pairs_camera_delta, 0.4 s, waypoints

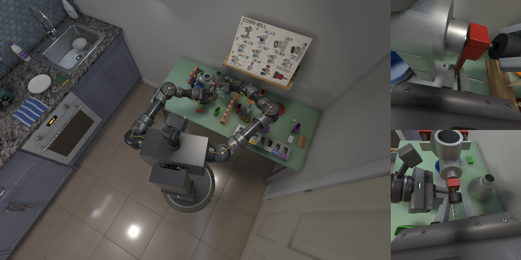R 199 -333 1552, -51 -18 84, 45 -89 8, 29. L 158 -319 1640, 42 -46 78, 88 43 -22, 9. Base. Camera 1489, -5 -38 -92

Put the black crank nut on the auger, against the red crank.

R: position x=-6 y=-3 z=+2 grip=-29 | L: position x=-1 y=+0 z=-1 rotation rx=+0.0 ry=+0.4 rz=-0.2 grip=-3 | base forward=+0 left=+0 turn_left=+0.0
